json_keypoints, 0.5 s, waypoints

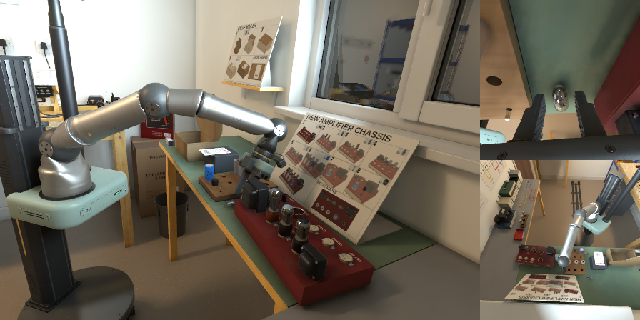R 634 85 39, -33 -37 -87, 75 -66 0, 33. Base. Camera 818 -646 411, -24 91 -33, 96 28 6
{"arm": {"points": [674.2, 129.6, 142.8, 614.3, 102.6, 38.9, 654.2, 67.4, 38.7]}, "base": [0.0, 0.0, 0.000]}

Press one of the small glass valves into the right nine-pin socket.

{"arm": {"points": [666.2, 121.1, 122.8, 606.3, 94.1, 18.9, 646.2, 58.9, 18.7]}}
